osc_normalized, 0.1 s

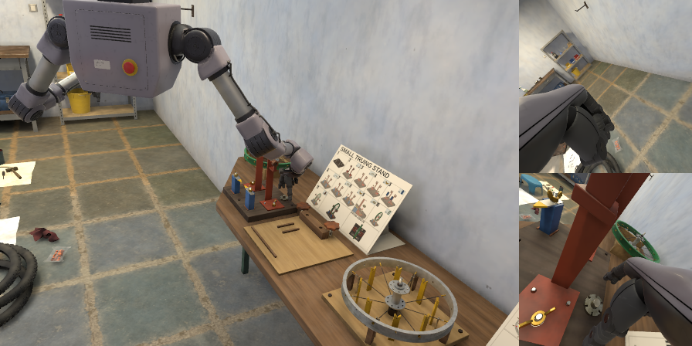R 388 -484 67, 0 0 -100, 89 46 0, 96, tips 15 -11 123, 25 101 126, 5 105 125, -11 40 66, -27 37 59. L 440 420 362, 0 0 -100, -93 -37 0, 0, tips 21 -44 81, 20 -47 125, 5 -44 74, -11 -40 66, -27 -38 60. Base. Camera -1147 -645 871, 89 16 -42, 21 -98 6

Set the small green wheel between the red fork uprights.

[0.001, 0.001, 0.107, 0.000, 0.000, 0.000, -0.76, 0.000, 0.020, 0.001, -0.001, -0.023, 0.000, 0.000, -0.020, 0.000, 0.000, 0.000, 0.000, 0.000, 0.000, 0.000, 0.000, 0.000, 0.000, 0.000, 0.000, 0.000, 1.00, 0.000, 0.000, 0.000, 0.000, 0.000, 0.000, 0.000, 0.000, 0.000, 0.000, 0.000, 0.000, 0.000, 0.000, 0.000, 0.000, 0.000, 0.000]
